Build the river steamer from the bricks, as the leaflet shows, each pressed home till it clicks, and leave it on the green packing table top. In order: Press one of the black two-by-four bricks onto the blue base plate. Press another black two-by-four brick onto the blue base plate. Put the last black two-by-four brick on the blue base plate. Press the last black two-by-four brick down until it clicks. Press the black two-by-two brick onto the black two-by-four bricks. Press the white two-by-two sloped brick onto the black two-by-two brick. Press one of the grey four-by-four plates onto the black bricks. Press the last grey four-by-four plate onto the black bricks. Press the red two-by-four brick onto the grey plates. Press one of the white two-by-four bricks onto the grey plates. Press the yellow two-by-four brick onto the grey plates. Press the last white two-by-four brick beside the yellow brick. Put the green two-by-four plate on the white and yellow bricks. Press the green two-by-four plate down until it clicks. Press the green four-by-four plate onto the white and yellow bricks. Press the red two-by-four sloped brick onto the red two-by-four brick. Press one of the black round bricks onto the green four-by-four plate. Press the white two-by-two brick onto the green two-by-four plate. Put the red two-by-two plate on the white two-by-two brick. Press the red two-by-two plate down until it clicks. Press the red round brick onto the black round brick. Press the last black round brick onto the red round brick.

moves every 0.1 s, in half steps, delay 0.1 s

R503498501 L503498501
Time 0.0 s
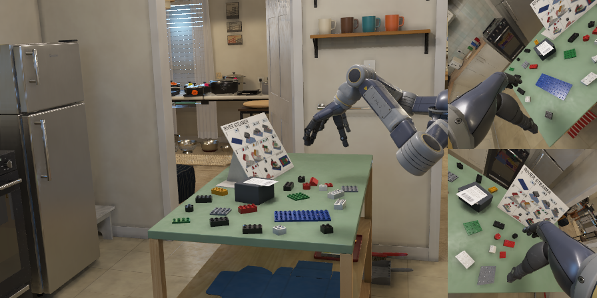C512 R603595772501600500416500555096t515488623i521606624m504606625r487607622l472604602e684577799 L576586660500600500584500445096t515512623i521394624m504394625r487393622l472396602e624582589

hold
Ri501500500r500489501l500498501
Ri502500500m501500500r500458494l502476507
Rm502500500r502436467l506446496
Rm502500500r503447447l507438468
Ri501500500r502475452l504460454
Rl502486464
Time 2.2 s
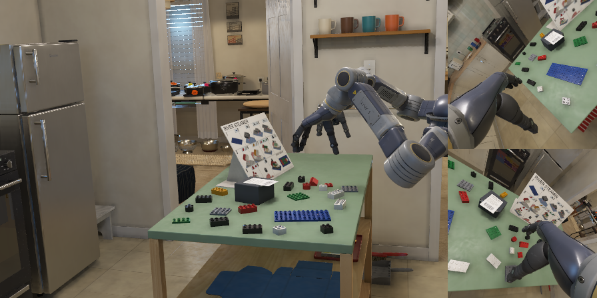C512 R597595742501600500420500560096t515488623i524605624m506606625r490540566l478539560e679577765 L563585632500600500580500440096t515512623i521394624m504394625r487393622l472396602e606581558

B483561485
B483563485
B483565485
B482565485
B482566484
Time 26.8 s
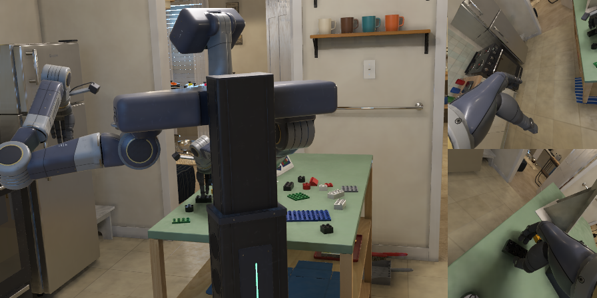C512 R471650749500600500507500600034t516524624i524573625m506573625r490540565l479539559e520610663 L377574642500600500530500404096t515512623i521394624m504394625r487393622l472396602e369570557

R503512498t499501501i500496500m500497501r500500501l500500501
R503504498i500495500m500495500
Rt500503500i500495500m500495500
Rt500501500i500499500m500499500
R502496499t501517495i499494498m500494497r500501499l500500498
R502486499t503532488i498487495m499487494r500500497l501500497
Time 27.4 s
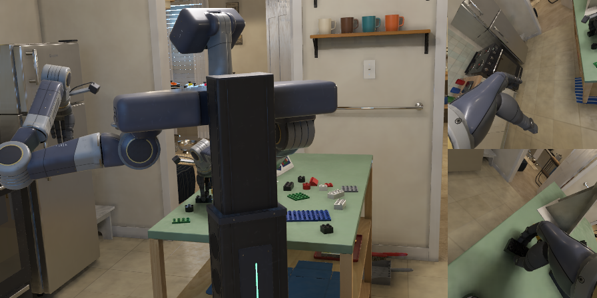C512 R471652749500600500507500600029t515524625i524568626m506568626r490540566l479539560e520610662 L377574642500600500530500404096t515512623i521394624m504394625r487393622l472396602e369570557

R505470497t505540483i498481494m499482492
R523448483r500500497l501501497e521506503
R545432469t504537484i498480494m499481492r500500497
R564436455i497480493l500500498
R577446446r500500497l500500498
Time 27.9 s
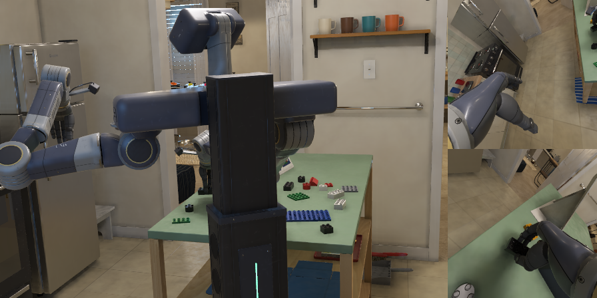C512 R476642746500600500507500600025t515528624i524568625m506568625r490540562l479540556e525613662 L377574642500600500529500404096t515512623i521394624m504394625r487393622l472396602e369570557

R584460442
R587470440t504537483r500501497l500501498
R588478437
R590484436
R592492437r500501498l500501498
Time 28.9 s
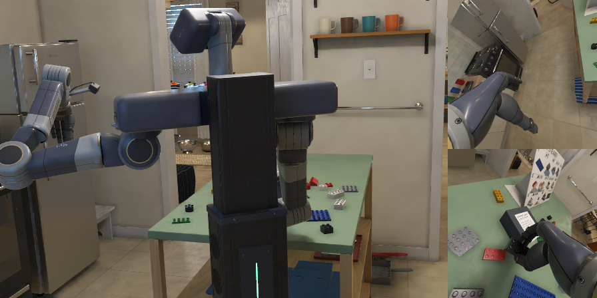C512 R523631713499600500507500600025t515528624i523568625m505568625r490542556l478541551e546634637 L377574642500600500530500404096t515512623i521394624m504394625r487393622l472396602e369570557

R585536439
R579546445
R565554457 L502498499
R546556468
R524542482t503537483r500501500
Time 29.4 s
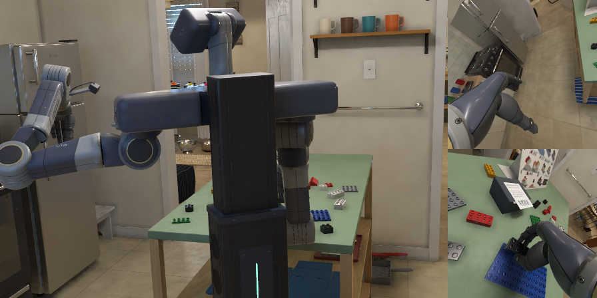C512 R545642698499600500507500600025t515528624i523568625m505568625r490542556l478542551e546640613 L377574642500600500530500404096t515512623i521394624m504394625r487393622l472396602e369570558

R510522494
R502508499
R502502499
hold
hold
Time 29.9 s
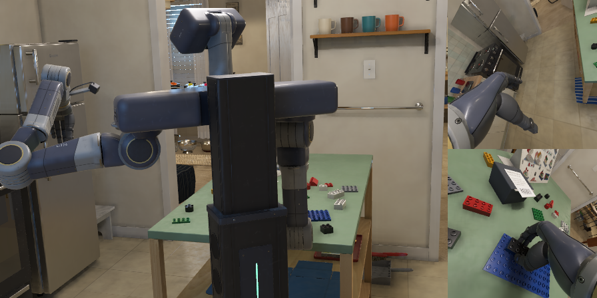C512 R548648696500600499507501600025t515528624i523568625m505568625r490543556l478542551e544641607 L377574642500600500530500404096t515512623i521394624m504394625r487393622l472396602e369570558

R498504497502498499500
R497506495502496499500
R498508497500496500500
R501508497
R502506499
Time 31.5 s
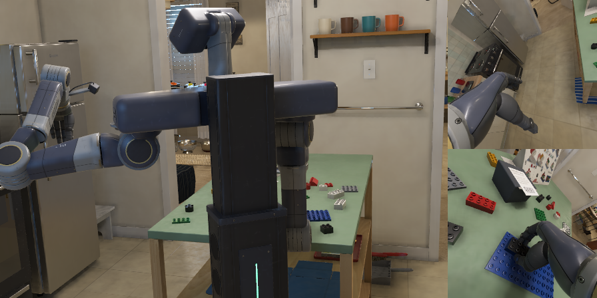C512 R547651695500600502504498600025t515527624i523567625m507567624r490543556l478542551e542640603 L377574642500600500530500404096t515512623i521394624m504394625r487393622l472396602e369570558

R501498497t500499500i500501500m500501500
R501496497i499500500m500500499
R501478497t500499500i499502500m500502500
R498462497500496500500t500498500i500502500m500502500
R481472493500476500500t500491499i500508500m500508500r500499502l500499501
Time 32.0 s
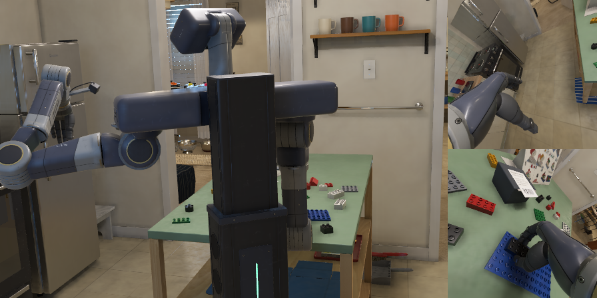C512 R547648695500600500504500600030t515524624i523569625m507569624r490543556l478542551e543641605 L377574642500600500530500404096t515512623i521394624m504394625r487393622l472396602e369570558

R463490490500456500500t500483500i501517501m500516501r500497503l500499503
R453498490500444500500t500477500i501524501m500523501r500498506
R448500488500438500500t500483500i501516500m500517500r500499505l501499505
R446500487501438502500t500491500m499509500
R448500486499438503500r500500502l500500503
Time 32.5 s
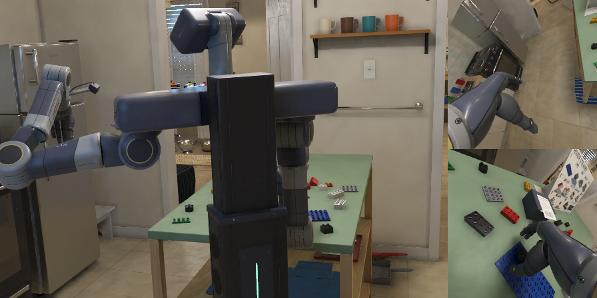C512 R535645693501600500458500591076t515501624i524593626m507592625r490541562l478540555e544640609 L377574642500600500530500404096t515512623i521394624m504394625r487393622l472396602e369570558

R448500486498438501500r500500502l500500502
R448500488500438500500r500500502
R448500488500438500500r500500502e518494536
R448500486500438500500r500500502l500500501e520492539
R448500486501438502500
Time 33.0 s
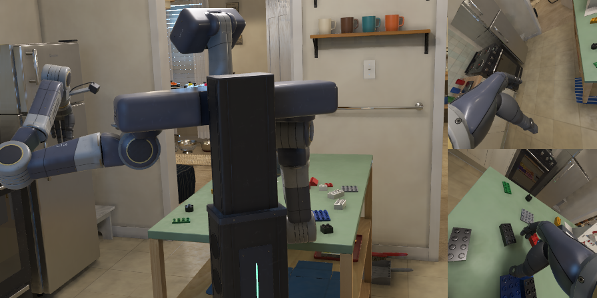C512 R520646689501600500413501550078t515500624i524593625m506593625r490541565l478540558e548640617 L377574642500600500530500404096t515512623i521394624m504394625r487393622l472396602e369570558

R446498487499438503500
R446498487498438501500
R449500487500440500500l501499501
R460500490500452500500
R474500493500466500500
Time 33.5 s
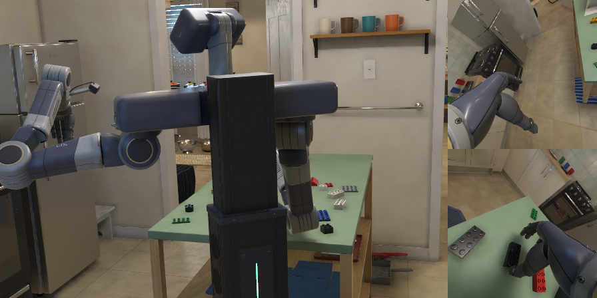C512 R505646686501600500400501493078t515500624i524593625m506593625r490541566l478539559e550636630 L377574642500600500530500404096t515512623i521394624m504394625r487393622l472396602e369570558

R488500496501482502500
hold
hold
hold
R502484499
R502468499
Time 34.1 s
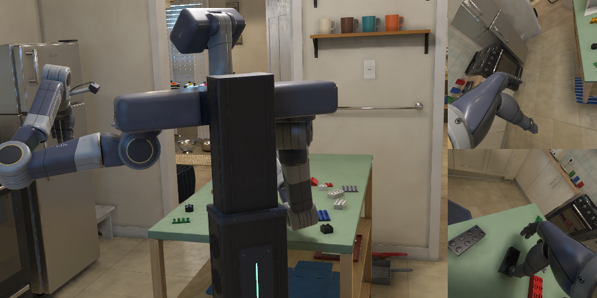C512 R502646685500600501402500481078t515500624i524593625m506593625r490540566l479539560e550635634 L377574642500600500530500404096t515512623i521394624m504394625r487393622l472396602e369570557

R502464499
R502470499e508490521
R503482498e510492515
R503494498
hold
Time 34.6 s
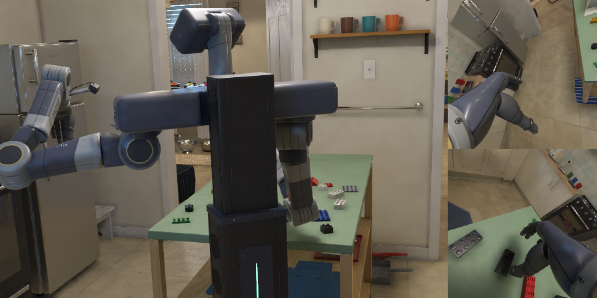C512 R502638685500600501402500482078t515500624i524593625m506593625r490540566l479539560e552633638 L377574642500600500530500404096t515512623i521394624m504394625r487393622l472396602e369570558

hold
B498499501
B494494503
B487487505
B480481508
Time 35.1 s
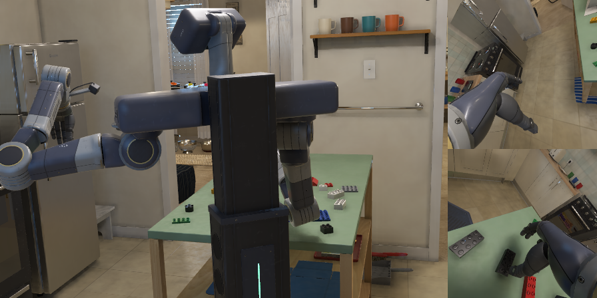C512 R503638684500600500402500481078t515500624i524593625m506593625r490540566l479539560e553633638 L378574641501600500530499405096t515512623i521394624m504394625r487393622l472396602e371570556

B474475511
B469469514
B464464516
B459460518
B456457519
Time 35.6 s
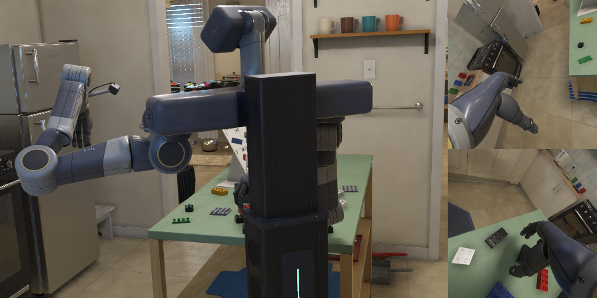C512 R519638673500600501403500476078t515500624i524593625m506593625r490540566l479539560e569633630 L397574623500600500535500406096t515512623i521394624m504394625r487393622l472396602e390570540

B454455520
B453454521
B453453522
B454454521
B455455520
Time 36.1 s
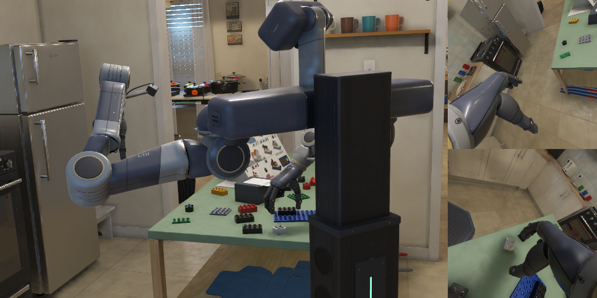C512 R543638658500600501405500468078t515500624i524593625m506593625r490540566l479539560e596633619 L425574598500600500543500409096t515512623i521394624m504394625r487393622l472396602e425570515

B457458519
B460461518
B464466515
B470470513
B476476511
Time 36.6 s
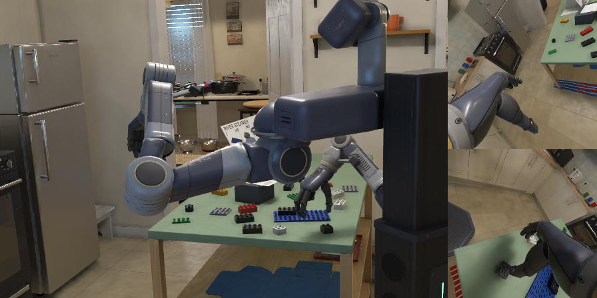C512 R566638646500600501408500462078t515500624i524593625m506593625r490540566l479539560e621633611 L452573579500600500548500413096t515512623i521394624m504394625r487393622l472396602e458570496

B481482509
R497500499499500498500 B487489505
B495495502
B498496504
B497492511
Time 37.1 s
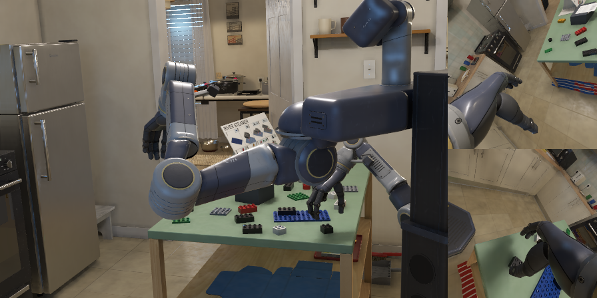C512 R573638643500600500408500460078t515500624i524593625m506593625r490540566l479539560e631633609 L461573573500600500551500414096t515512623i521394624m504394625r487393622l472396602e472570489

B495486520
B493480529
B490473537
B488467545
B486463552
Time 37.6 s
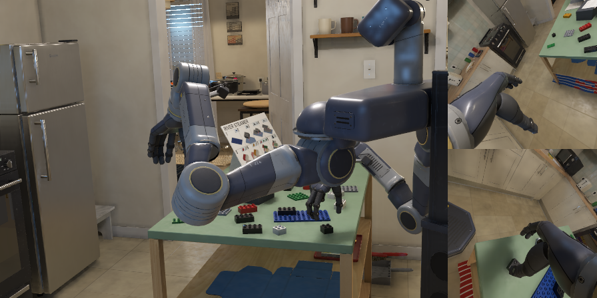C512 R572638642500600500413501450078t515500624i524593625m506593625r490540566l479539560e633633614 L468574560500600500559500420096t515512623i521394624m504394625r487393622l472396602e485570479

B485458558
B484454564
B484450570
B483447573
B482445576
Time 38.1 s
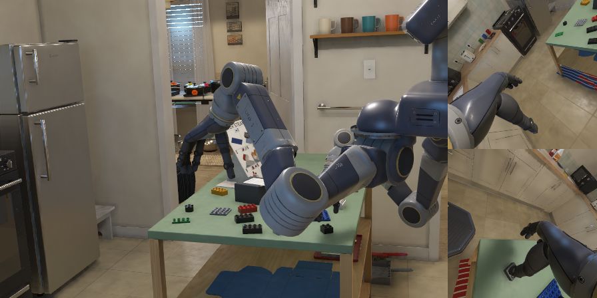C512 R571638640500600500428501431078t515500624i524593625m506593625r490540566l479539560e638633627 L491574536500600500577500437096t515512623i521394624m504394625r487393622l472396602e525570462

B481444578
B481443579
B482443579
B482444578
B482446575
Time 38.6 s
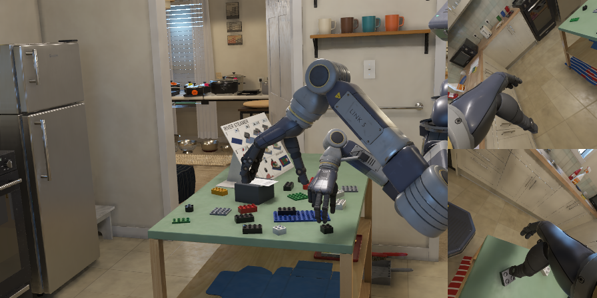C512 R571638638500600500452500412078t515500624i524593625m506593625r490540566l479539560e639633646 L526574514500600500593500463096t515512623i521394624m504394625r487393622l472396602e581570454

B483448572
B484451568
B484455563
B486459557
B487464550
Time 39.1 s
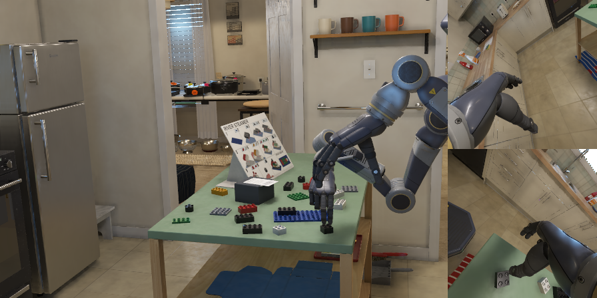C512 R572638636500600500477500403078t515500624i524593625m506593625r490540566l479539560e635633662 L561574505500600500599500489096t515512623i521394624m504394625r487393622l472396602e631570462

B489470543
B491475535
B493481527
B495488518
B498494509
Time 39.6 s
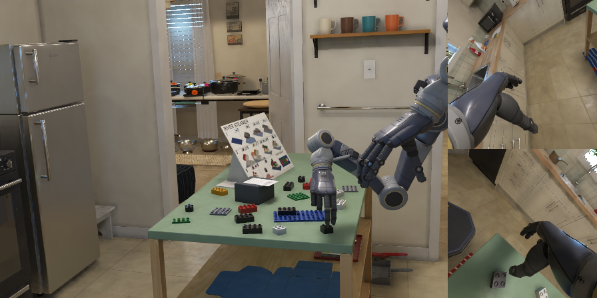C512 R572638636500600500491500400078t515500624i524593625m506593625r490540566l479539560e630633670 L580574504500600500600500503096t515512623i521394624m504394625r487393622l472396602e658570472

hold
hold
hold
hold
hold
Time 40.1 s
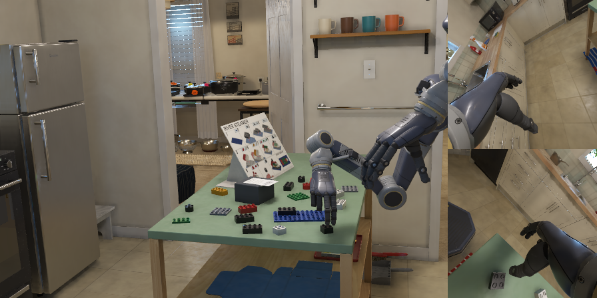C512 R572638635500600500492500400078t515500624i524593625m506593625r490540566l479539560e630633671 L581574503500600500600500504096t515512623i521394624m504394625r487393622l472396602e661570473

hold
hold
R499500503500502500500
R484500508500514500500
R464498518500528500500
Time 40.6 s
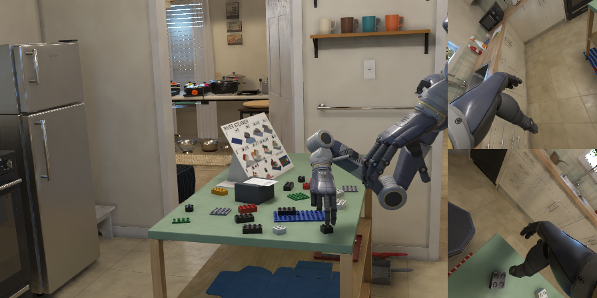C512 R572638635500600500490500401078t515500624i524593625m506593625r490540566l479539560e630633671 L581574503500600500600500504096t515512623i521394624m504394625r487393622l472396602e661570473

R445498525500542500500
R434500530500552500500
R429502533499556503500
R427502534499556503500
R427502534500556500500
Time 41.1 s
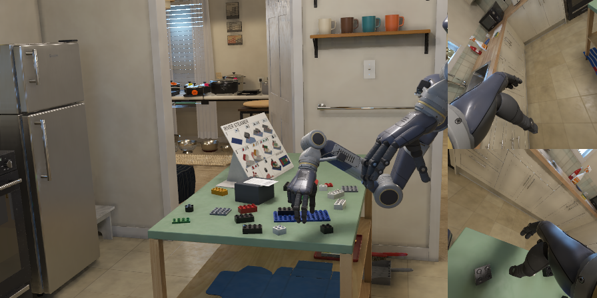C512 R554639643500600500448500415078t515500624i524593625m506593625r490540566l479539560e627631671 L581574503500600500600500504096t515512623i521394624m504394625r487393622l472396602e661570473

R426502533501556502500
R428504532501558502500
R429506533501558502500
R428508532499556503500
R428510532499556503500
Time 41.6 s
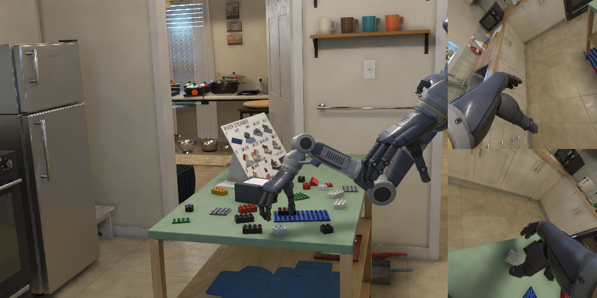C512 R533640652501600500411501455078t515500624i524593625m506593625r490540566l479539560e621628671 L581574503500600500600500504096t515512623i521394624m504394625r487393622l472396602e661570473

R428512532501558502500
R430516532501556502500
R447518524501544502500
R466518517501532502500
R484510508502518503500
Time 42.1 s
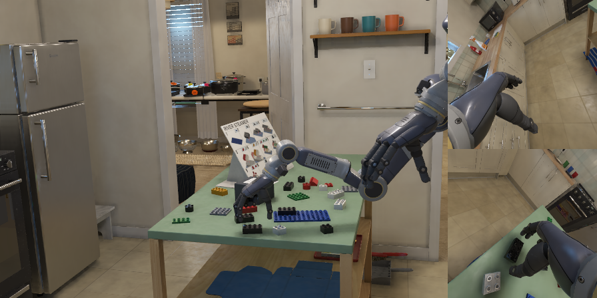C512 R516645659501600500400501501078t515500624i524593625m506593625r490540566l479539560e613623668 L581574503500600500600500504096t515512623i521394624m504394625r487393622l472396602e661570473

hold
hold
hold
hold
hold
R501516502499500498500t500504500i500498500m500498500
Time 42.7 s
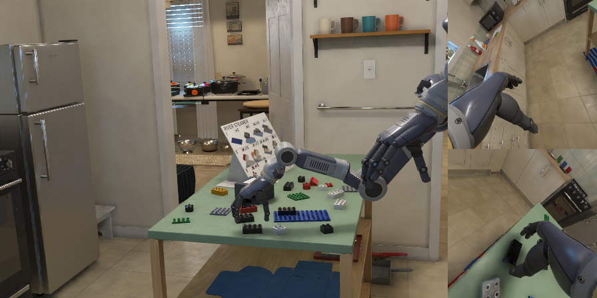C512 R514645659500600501400500506078t515500624i524593625m506593625r490540566l479539560e612623667 L581574503500600500600500504096t515512623i521394624m504394625r487393622l472396602e661570473

R501532502t500513501i499494501m500494500r500500498l500501498
R503532501t500506500i500494500m500495500r500499500l500501500
R503524501t500504500i500495500m500495500
R503512501t500502500i500497500m500495500r500500501l500500501
Rt500503500i500495500m500495500
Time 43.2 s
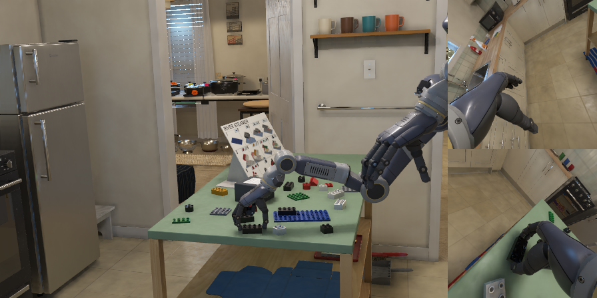C512 R514652659501600500400501506064t515508625i524586625m506587625r490540566l479540559e614624666 L581574503500600500600500504096t515512623i521394624m504394625r487393622l472396602e661570473

Rm500495500
Rt500499500i500501500m500499500
Rt501517499i499494500m500493499r500500498l501500499
Rt502533494i499487499m500486497r500500497l501500497
Rt503543489i499480497m500480495
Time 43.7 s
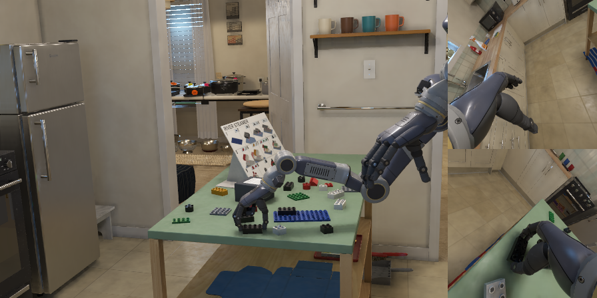C512 R514652659501600500400501506059t516510625i523584626m506584625r490540565l479540559e614625666 L581574503500600500600500504096t515512623i521394624m504394625r487393622l472396602e661570473

Rt502540490i499479497r500500497
Rt502541489i498476496m499476494r500500497l500500498
Rl500500498
Rt503541488r500500497l500500498
R501498502m500477494r500500497l500501498
